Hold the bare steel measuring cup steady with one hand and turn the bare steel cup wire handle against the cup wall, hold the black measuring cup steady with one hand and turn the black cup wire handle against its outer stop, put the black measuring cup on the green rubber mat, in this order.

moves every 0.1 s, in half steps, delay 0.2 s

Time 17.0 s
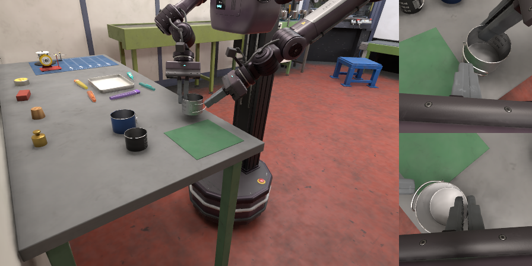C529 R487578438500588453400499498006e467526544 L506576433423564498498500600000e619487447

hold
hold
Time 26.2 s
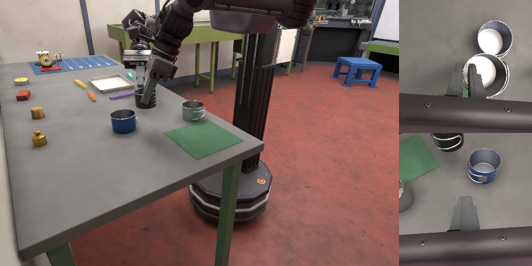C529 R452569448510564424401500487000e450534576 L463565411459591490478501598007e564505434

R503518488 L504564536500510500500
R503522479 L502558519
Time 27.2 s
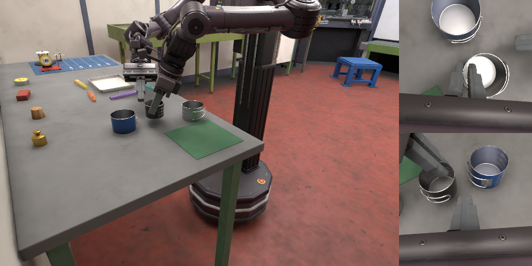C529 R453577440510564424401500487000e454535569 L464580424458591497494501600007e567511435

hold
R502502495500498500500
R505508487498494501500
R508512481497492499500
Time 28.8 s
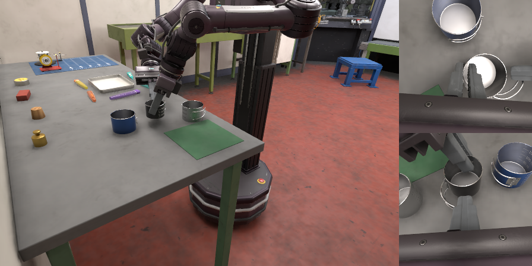C529 R465579442516564425402500480000e456538570 L464580424458591497494500600007e567511435

R543496484
R534496482
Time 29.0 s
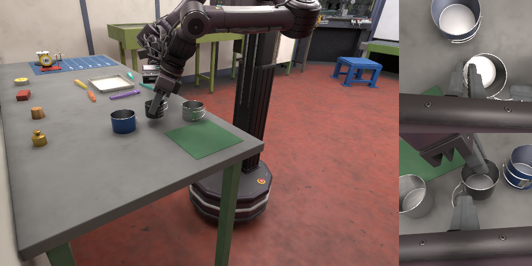C529 R471578442516564425402500480000e457539570 L464580424458591497494501600007e567511435

R524498484
R515498489
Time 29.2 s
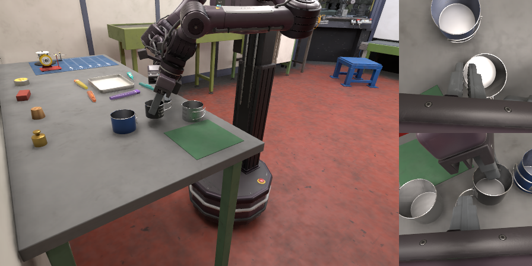C529 R475578440515564425402500480000e459539568 L464580424458591497494500600007e567511435

R508498494
hold
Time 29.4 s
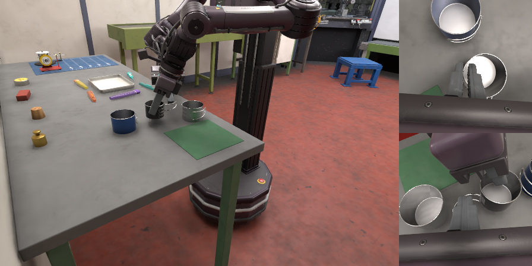C529 R478578437515564425402500480000e460539565 L464580424458591497494501600007e567511435

hold
R501498506 L498496505501498502500
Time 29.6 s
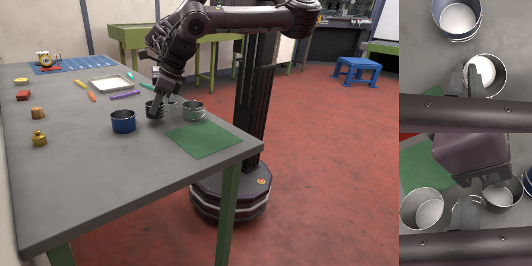C529 R478578437515564425402500480000e460539565 L465580424458591497494501600007e567511435

R496498515
R491492528
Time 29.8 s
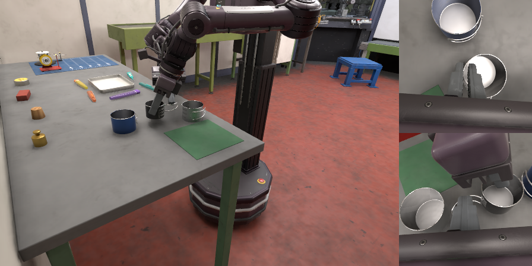C529 R479578436515564425402500480000e460539565 L465580424458591497494501600007e567511435

R485482538 L499498503
R483470548
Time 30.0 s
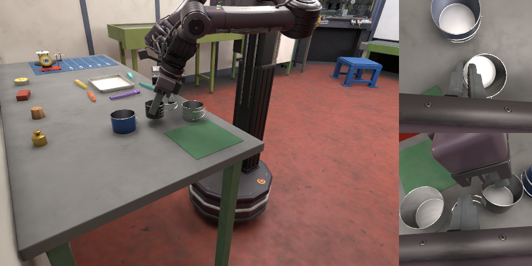C529 R478578438516564425402500480000e460539566 L464580424458591497494500600007e567511435

R487462552
R490462545e488500530
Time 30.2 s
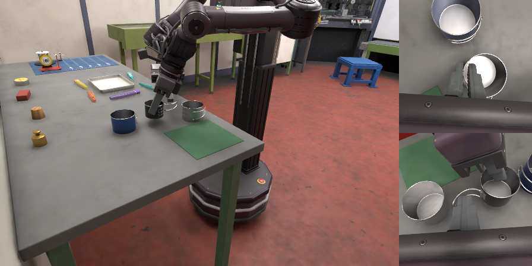C529 R477576441516564425402500480000e458539570 L464580424458591497494500600007e567511435

R493472532
R498486519
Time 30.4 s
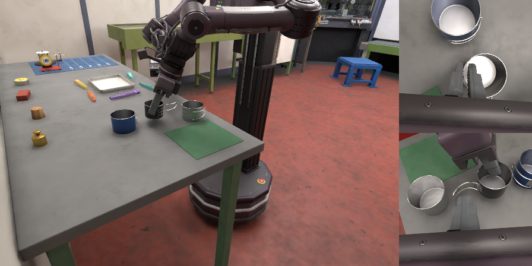C529 R475572447516564425402500480000e455539575 L464580424458591497494500600006e567511435

R501494506
hold
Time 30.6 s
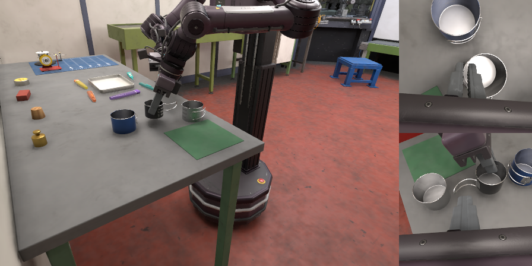C529 R474569451516564425402500480000e455540578 L464580424458591497494500600006e567511435

hold
hold
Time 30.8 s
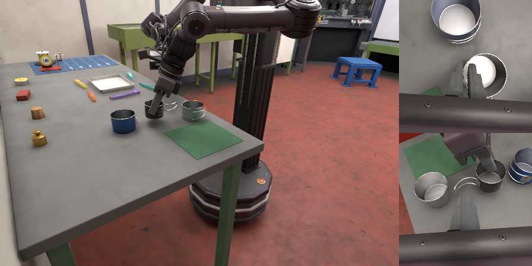C529 R474569451516564425402500480000e454540578 L464580424458591497494500600006e567511435

hold
R499492516
R497484532
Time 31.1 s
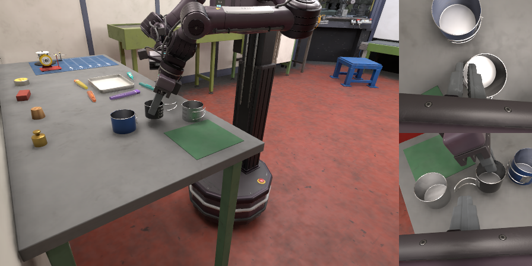C529 R474569451516564425402500480000e454539578 L464580424458591497494500600006e567511435

R494474554 L502492504
R493464570500500500524 L504482503
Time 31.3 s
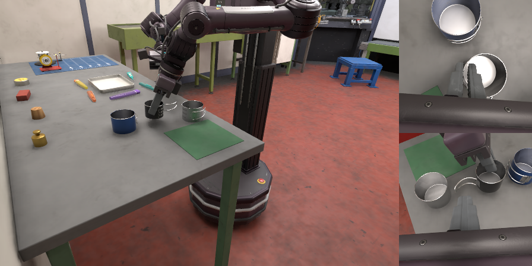C529 R474568453516564425402500480000e454539580 L464580424458591497494500600006e567511435

R495464573 L510460498500498500500
R495468569500498500540 L517442494500494500500
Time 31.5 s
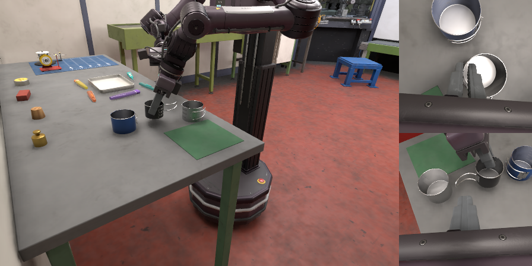C529 R473564459516564425402500480000e452539586 L464579424458591497494500600006e567511435

R495470560500498500540 L530438488500488500500
R496474553500500500540 L542446482500484500500
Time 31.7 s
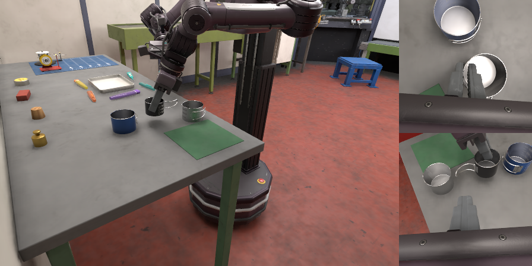C529 R473561465516564425402500480000e451539590 L465576424458591497493500600006e568510435

R496476548500500500540 L562466468500478500500
R497478546500500500540e497494530 L581486460500470500500
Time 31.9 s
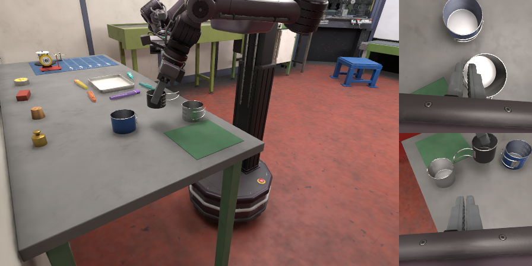C529 R472558472516564425402500479010e449537595 L468569422458591495489500599006e571507434

R498482534500500500540 L588494456500466500500
R499490521500500500540 L592498456500466500500
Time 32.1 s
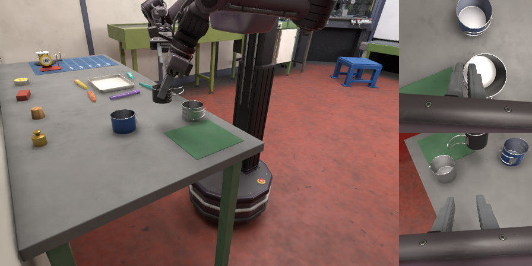C529 R471555477516564425402500479039e448536599 L474565419458591491480501598006e577505433

R498496510500500500540 L590500455500468500500
R500498504500500500528 L584504458499470498500
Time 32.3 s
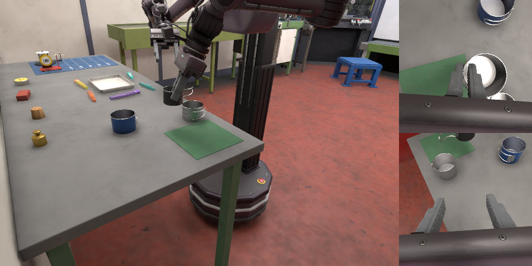C529 R471553482516564424402500479075e448536603 L487565412460590485465500594006e590502434

L565518469499476498500
L542534482500484500500
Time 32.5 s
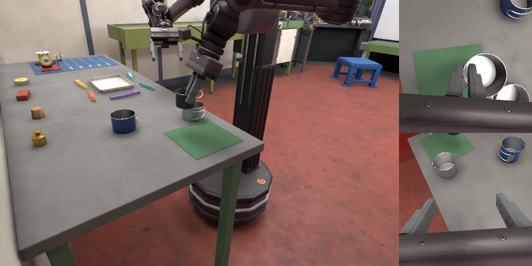C529 R471553482516564424402500480097e448536603 L495565408462590481456500590006e594501435

L523548492
L510556498
